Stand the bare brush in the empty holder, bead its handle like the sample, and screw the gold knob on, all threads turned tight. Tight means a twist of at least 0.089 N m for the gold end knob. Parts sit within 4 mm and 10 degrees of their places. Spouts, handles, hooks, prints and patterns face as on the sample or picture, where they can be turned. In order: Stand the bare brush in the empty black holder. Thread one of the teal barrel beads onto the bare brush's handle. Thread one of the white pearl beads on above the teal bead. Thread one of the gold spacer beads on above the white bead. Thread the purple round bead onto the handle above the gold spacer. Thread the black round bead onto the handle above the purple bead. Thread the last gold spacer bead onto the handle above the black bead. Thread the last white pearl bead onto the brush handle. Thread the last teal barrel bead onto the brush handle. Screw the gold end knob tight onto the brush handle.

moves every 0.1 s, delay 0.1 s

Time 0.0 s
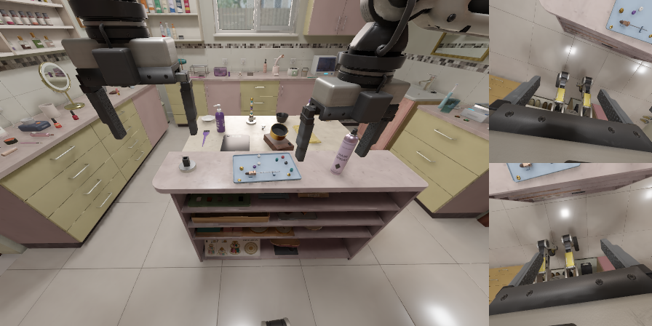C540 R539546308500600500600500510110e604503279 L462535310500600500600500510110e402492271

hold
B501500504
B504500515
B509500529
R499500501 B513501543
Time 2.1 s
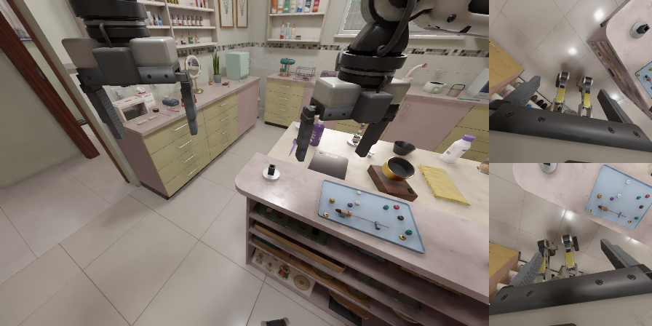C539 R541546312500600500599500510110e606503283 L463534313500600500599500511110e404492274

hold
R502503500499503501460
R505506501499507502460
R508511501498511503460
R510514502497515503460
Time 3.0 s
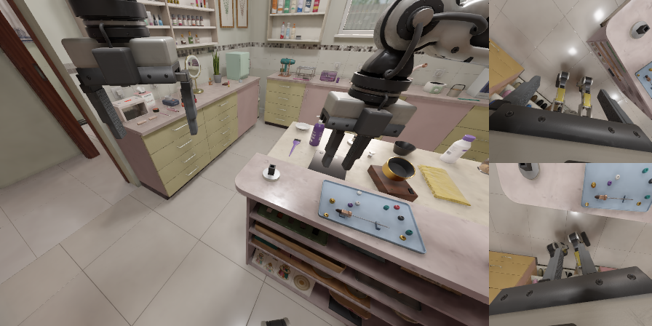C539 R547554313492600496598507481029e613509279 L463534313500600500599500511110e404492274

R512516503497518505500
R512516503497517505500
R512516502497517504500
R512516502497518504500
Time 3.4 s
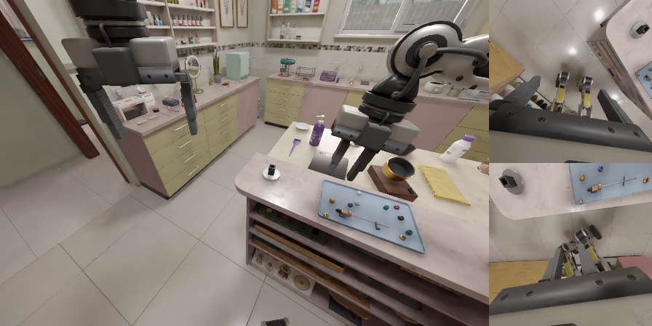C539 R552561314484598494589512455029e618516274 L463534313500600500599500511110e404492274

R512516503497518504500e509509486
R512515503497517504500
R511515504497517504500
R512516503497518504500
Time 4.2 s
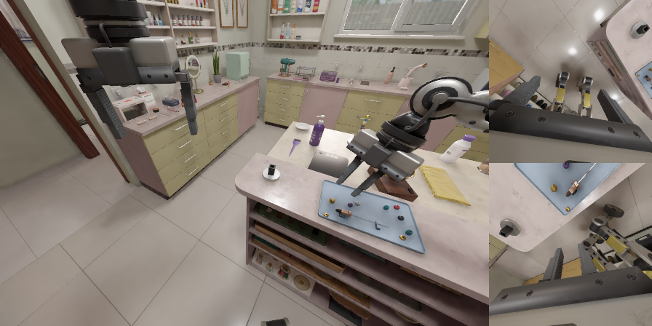C539 R562575317468595498551515415029e625526262 L463534313500600500599500511110e404492274

R512515503497518504500
R512515504497517504500
R512516504497517504500
R512516504497518504500
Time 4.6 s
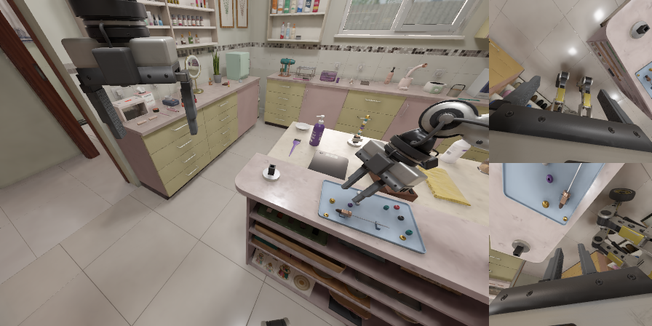C539 R568581318462593503525513404029e627530256 L463534313500600500599500511110e404492274

R513515504497518504500
R513515503497517504500
R512516503497517504500
R512516504498517504500
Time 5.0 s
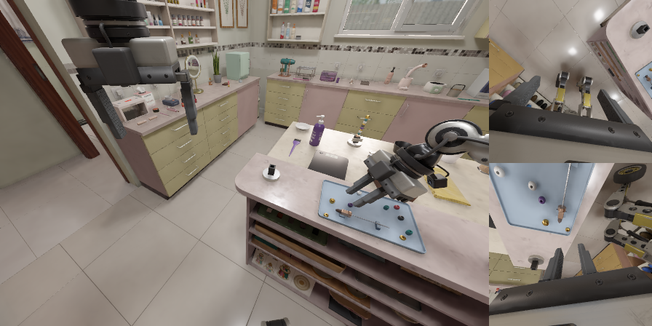C539 R573588320458590509498509400029e628532250 L463534313500600500599500511110e404492274

R511516504498517504500
R511516503497516504500
R511519503497514504500
R511521504498512503500
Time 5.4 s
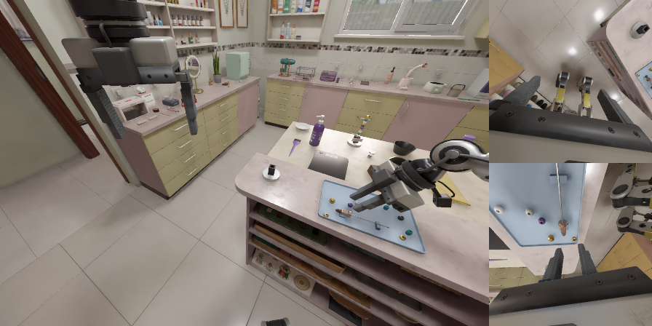C539 R578596321456588517472504404029e629534246 L463534313500600500599500511110e404492274

R510519503499509502500
R507514502499507501500
R503508501499504501500
hold
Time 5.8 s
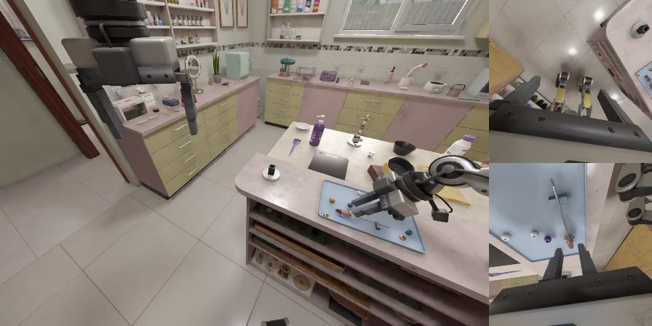C539 R583604322455587521458500409029e629534245 L463534313500600500599500511110e404492274

hold
hold
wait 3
R500505499
R500511499501499501500
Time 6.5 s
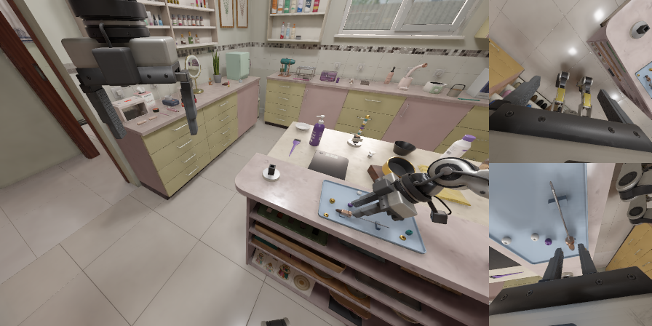C539 R583604323455587521457500410029e629534246 L463534313500600500599500511110e404492274

R500512499
R500511500
R500511500
R500509500
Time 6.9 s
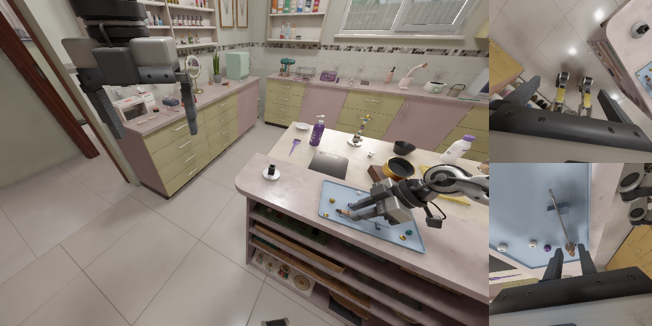C539 R583609322454586522458500409029e629534247 L463534313500600500599500511110e404492274

R500505500
hold
hold
R500500500500500500484
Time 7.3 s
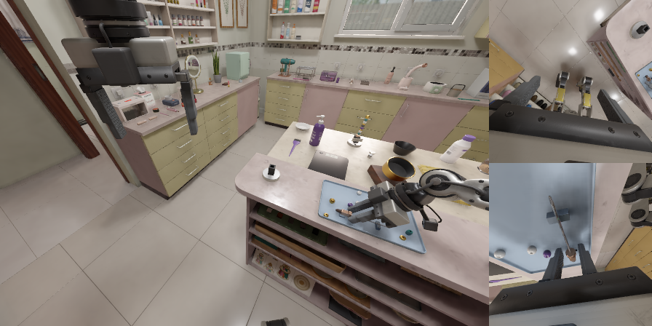C539 R583612322454586522458500409029e629534248 L463534313500600500599500511110e404492274

hold
hold
hold
R500499500
R500491500
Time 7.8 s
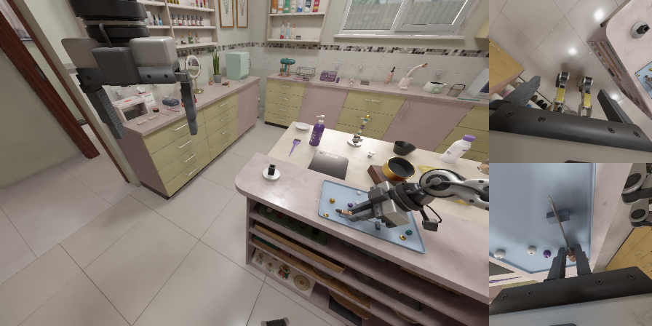C539 R583612322454586522458500409018e629534248 L463534313500600500599500511110e404492274

R499482501
R496479503501499498500
R494480505502497495500
R491484507503493491500
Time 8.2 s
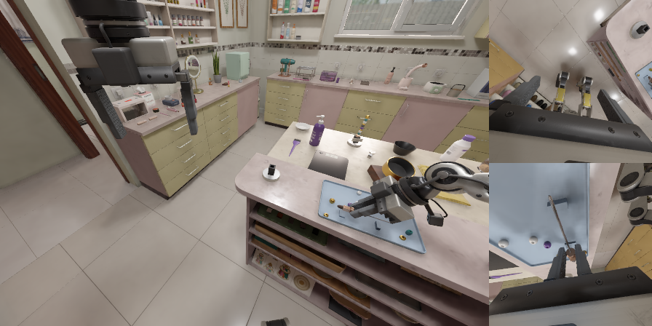C539 R582605323455587522458501409018e629534246 L463534313500600500599500511110e404492274

R489488510505490488500
R488490512506489487500
R487491512506489487500
R486491512505489486500
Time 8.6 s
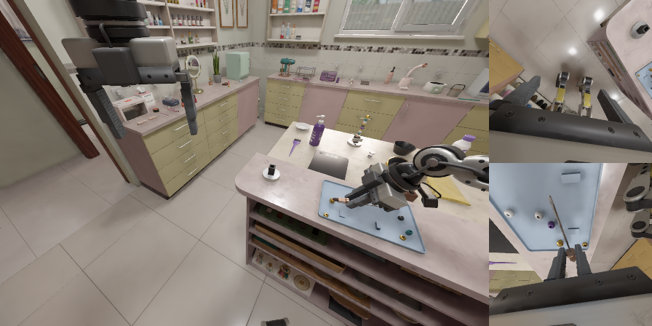C539 R577599327467592523472513405018e628533252 L463534313500600500599500511110e404492274

R486491512506490486500
R486491512506490486500
R486491513506489487500
R486491513506489487500e488490526
